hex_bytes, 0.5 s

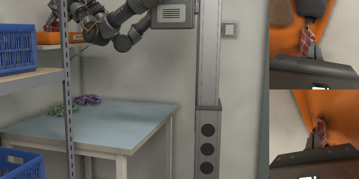R -411 -48 1782, -76 65 0, 63 74 -22, 3. L -448 -54 1674, -66 66 36, -63 -75 22, 3. Base. Camera 1236, 0 18 98, 100 1 0

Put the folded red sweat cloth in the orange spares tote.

7F48B98037D4807809FFF80674E7F483C80D804FFF800800800
